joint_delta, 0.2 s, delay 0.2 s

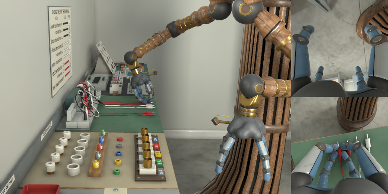R joints 65 74 -117 105 86 -83 7, 468 -336 23, -39 7 -92, 76 59 -28, 19, tips 0 -18 179, 19 0 179, 1 20 179, -20 -2 179. L joints -25 -54 67 130 48 -97 96, 158 597 51, 0 0 -100, 45 -89 0, 195, tips 0 110 179, 110 0 179, 0 -110 179, -110 0 179. Torso joints 458. Base. Camera 550 1700 576, -3 -97 -25, -100 3 3

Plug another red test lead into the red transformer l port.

R499498498497501500498493t500505498i493500497m499495497r504501497 B500500500
